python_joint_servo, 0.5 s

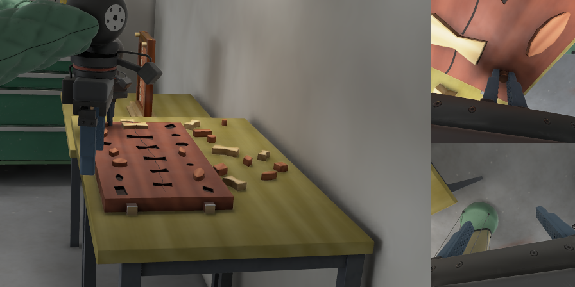R joints 96 88 -77 132 -77 104 -135, 494 -463 234, 0 0 -100, 0 -100 0, 110. L joints 82 102 -94 136 83 -80 -25, 423 527 13, 0 0 -100, -87 -50 0, 15. Torso joints 624. Base. Camera 605 -1499 568, 7 96 -28, 100 -5 8
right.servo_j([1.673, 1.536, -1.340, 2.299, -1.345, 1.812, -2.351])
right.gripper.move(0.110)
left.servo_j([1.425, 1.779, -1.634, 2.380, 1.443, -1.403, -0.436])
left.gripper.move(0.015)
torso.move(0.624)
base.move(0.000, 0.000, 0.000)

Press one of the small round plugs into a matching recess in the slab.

right.servo_j([1.673, 1.538, -1.340, 2.300, -1.346, 1.811, -2.351])
left.servo_j([1.420, 1.777, -1.636, 2.380, 1.433, -1.404, -0.432])
left.gripper.move(0.028)
